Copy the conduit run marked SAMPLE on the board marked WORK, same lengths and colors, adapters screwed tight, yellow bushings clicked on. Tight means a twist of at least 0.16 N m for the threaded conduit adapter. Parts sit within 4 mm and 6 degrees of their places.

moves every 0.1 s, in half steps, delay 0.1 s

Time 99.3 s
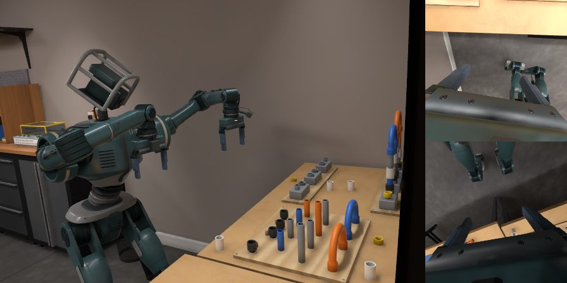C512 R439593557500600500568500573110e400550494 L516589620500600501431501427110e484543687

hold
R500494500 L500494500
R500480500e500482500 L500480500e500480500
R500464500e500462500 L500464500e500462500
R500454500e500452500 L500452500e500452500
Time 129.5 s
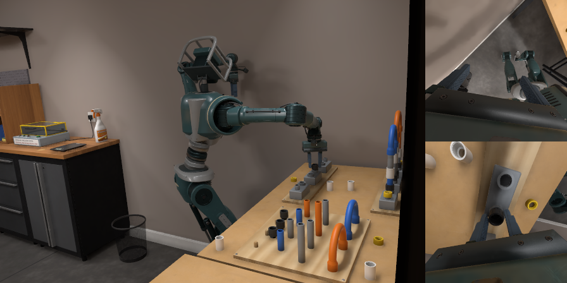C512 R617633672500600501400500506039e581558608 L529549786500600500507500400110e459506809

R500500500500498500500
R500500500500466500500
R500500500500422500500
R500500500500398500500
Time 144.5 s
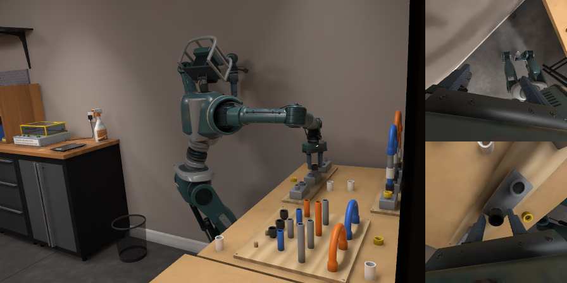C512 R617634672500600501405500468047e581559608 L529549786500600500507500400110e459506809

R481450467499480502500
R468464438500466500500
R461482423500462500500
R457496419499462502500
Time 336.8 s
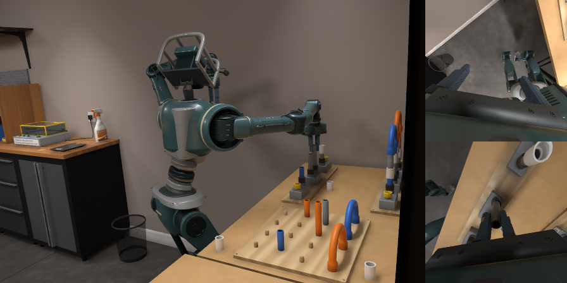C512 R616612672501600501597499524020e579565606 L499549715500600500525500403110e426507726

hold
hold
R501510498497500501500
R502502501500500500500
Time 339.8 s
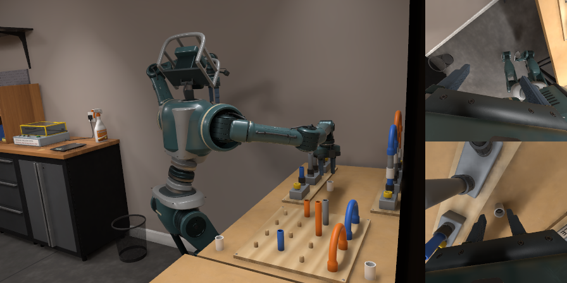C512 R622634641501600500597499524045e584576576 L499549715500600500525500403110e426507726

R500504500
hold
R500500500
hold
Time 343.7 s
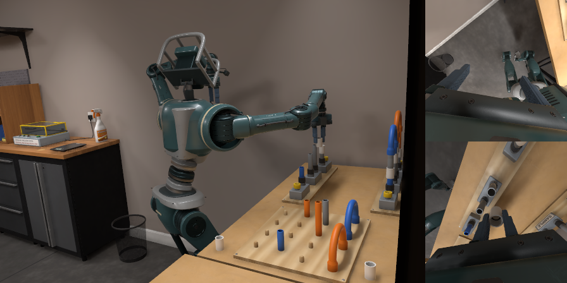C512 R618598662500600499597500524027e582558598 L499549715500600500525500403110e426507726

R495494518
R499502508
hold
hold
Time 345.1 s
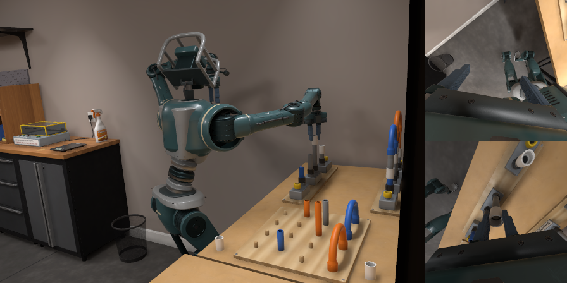C512 R616599672500600499597500524027e579557608 L499549715500600500525500403110e426507726

R500514500
R500506500
hold
hold
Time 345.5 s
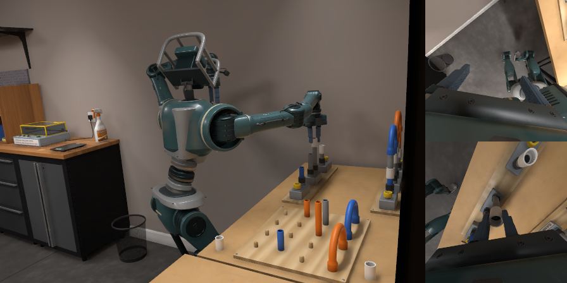C512 R616602672500600499597500524027e579559608 L499549715500600500525500403110e426507726

R500510500
R500518500
R500520500
R500512500
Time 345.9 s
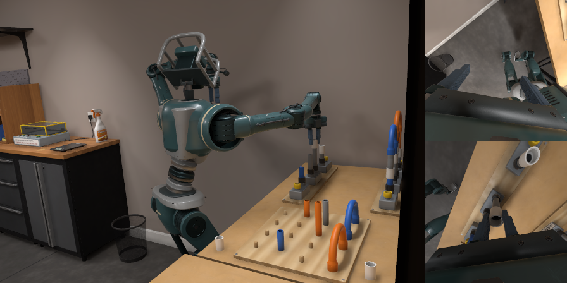C512 R616604672500600499597500524027e579560607 L499549715500600500525500403110e426507726

R501508498
hold
hold
hold
R502500501500500500500
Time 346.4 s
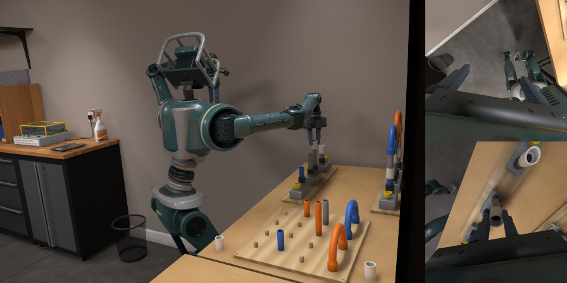C512 R616604672500600500597500524027e579560607 L499549715500600500525500403110e426507726

hold
hold
hold
R500502500500500500518
hold
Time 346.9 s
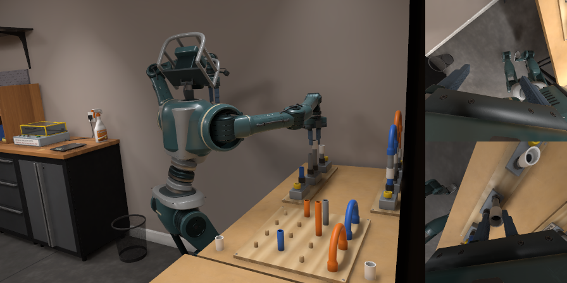C512 R616604672500600500597500524028e579560607 L499549715500600500525500403110e426507726

R500500500
hold
hold
R500482500
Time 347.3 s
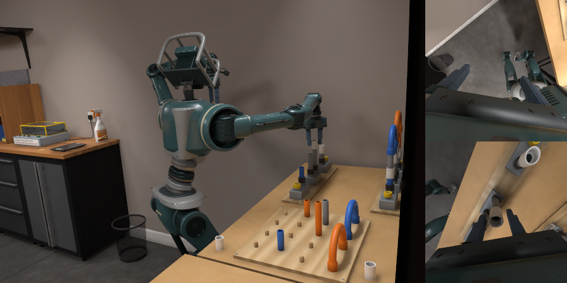C512 R616605672500600500597500524045e579560607 L499549715500600500525500403110e426507726

R499458497
R497452469500502500500
R495464431
R495484402499504502500
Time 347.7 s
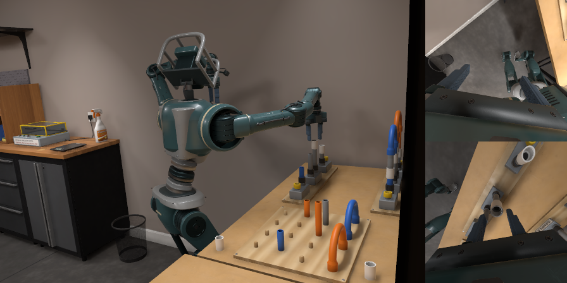C512 R616597668500600500597500523045e580557605 L499549716500600500525500403110e426507726

R493504390499504502500
R492516389499504502500
R490518389499504502500
R490518387499504502500
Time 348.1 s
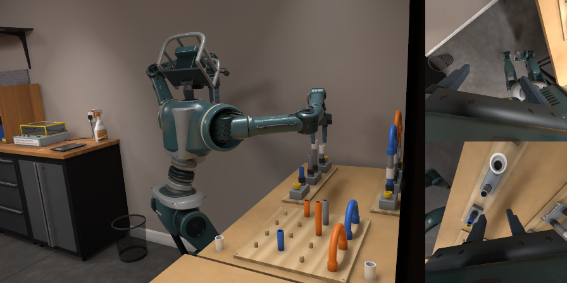C512 R614598646500600500598500521045e585560581 L499549715500600500525500403110e426507726

R490518387499504502500
R490518389499504502500
R492516389499504502500
R492516388
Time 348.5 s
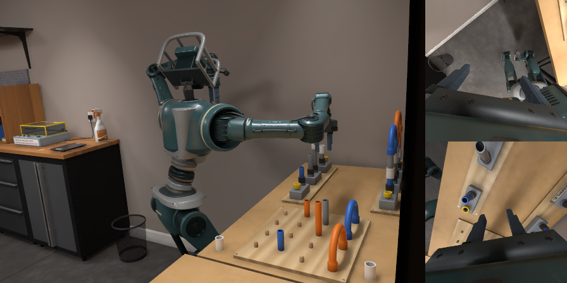C512 R613601622500600500598500518045e583564558 L499549715500600500525500403110e426507726

R492516388500504500500
R492518389500504500500
R492516389499504502500
R492516389499504502500
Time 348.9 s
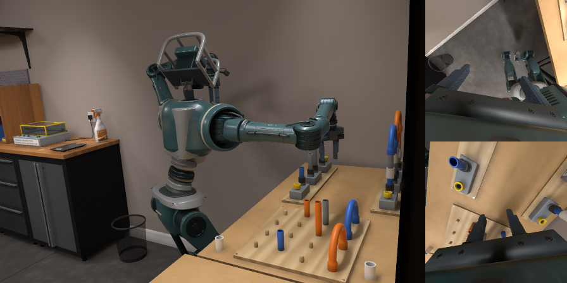C512 R611605599500600500599500515045e575565537 L499549715500600500525500403110e426507726

R492516389
R492516389499504502500
R492514389
R492514389498504499500
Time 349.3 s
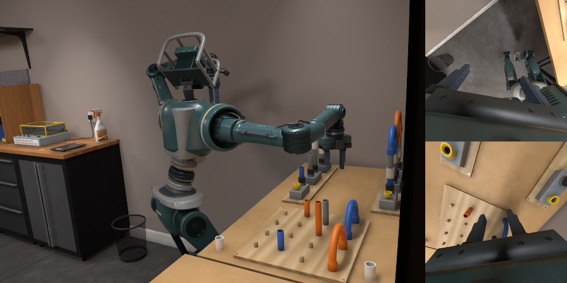C512 R610608575499600500599501512045e562563521 L499549715500600500525500403110e426507726

R492516389498504499500
R492516389500504500500
R492516389500504500500
R492516389500504500500
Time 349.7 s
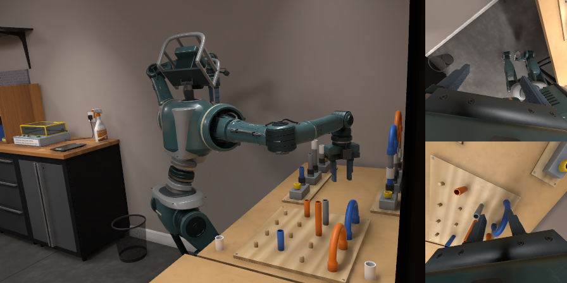C512 R608611552500600500600500510045e548559510 L499549715500600500525500403110e426507726

R492516389500504500500
R492514389500504500500e454490480
R492516389497504501500
R491516391498504499500
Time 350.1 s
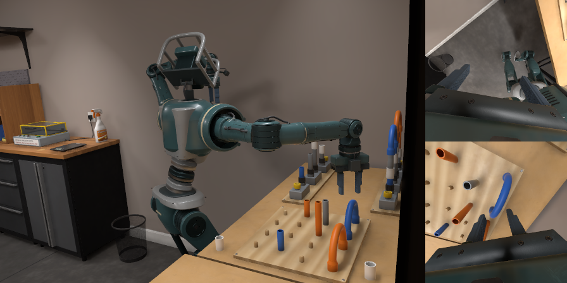C512 R607615529500600500600500507045e536555504 L499549715500600500525500403110e426507726

R492516389500504500500
R492514389500504500500
R492516389500504500500
R491520391497504501500
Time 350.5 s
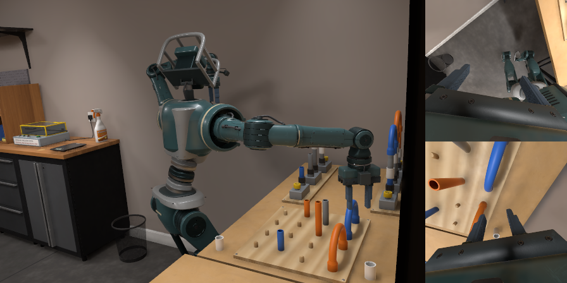C512 R605618506500600501600500504045e531553502 L499549715500600500525500403110e426507726

R493522392498504499500
R491532396498504499500
R492542398500504500500
R494550412500504500500
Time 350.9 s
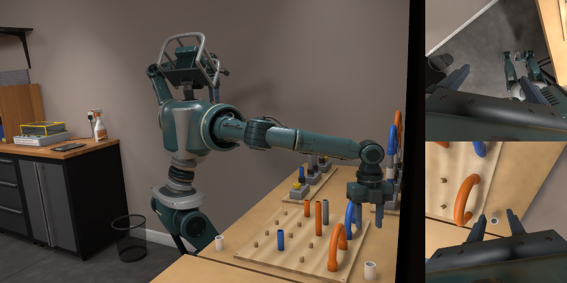C512 R603624483500600500600500501045e532553502 L499549715500600500525500403110e426507726

R494554427
R496546449497502501500
R499534474497504501500
R501522492
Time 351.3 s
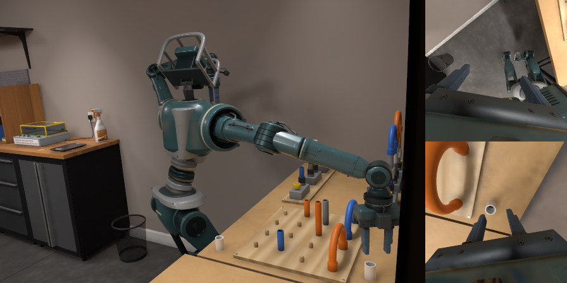C512 R603634469499600500600501499045e540558505 L499549715500600500525500403110e426507726

R499510497
R498504499
R500500500
hold
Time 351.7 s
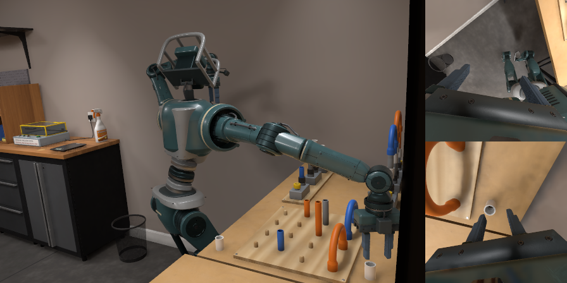C512 R602637469499600500600501498045e541559506 L499549715500600500525500403110e426507726

hold
R492504505501500498500
R482510508
R480514507
R487518506e485502494
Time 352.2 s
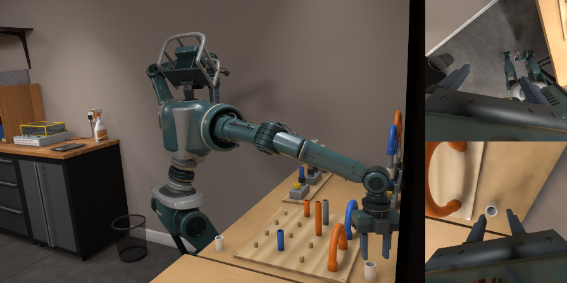C512 R601637469500600500600500498045e539558505 L499549715500600500525500403110e426507726

R494524504
R497528501
R500530500
R500530500
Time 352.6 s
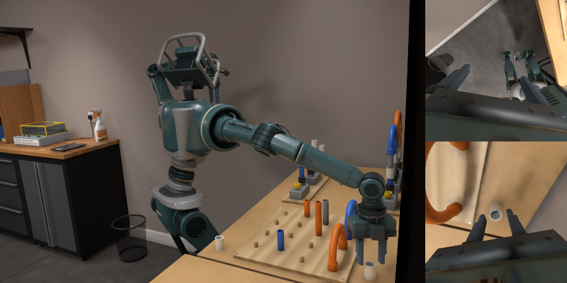C512 R599642470500600500600500498045e538558505 L499549715500600500525500403110e426507726

R500522500
R500514500
hold
hold
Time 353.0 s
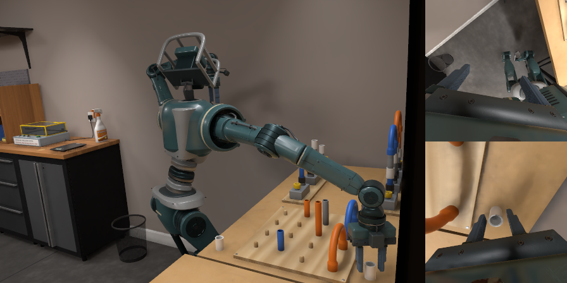C512 R599647470500600500600500498045e541560506 L499549715500600500525500403110e426507726

hold
R500500500500500500460
R500500500500500500460
R500500500500500500460
R500500500500500500465
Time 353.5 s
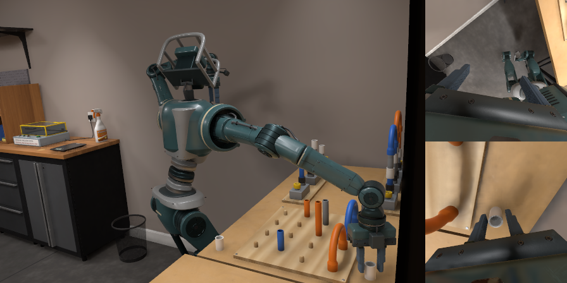C512 R599647470500600500600500498035e541560506 L499549715500600500525500403110e426507726

hold
hold
R499486502
R499460508
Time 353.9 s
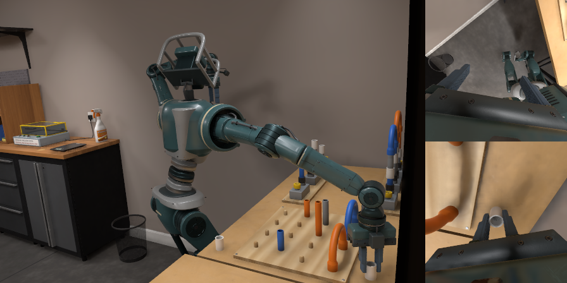C512 R599647470500600500600500498027e541560506 L499549715500600500525500403110e426507726

R501438526
R502428555500496500500
R504428577
R505432588500496500500e458482488
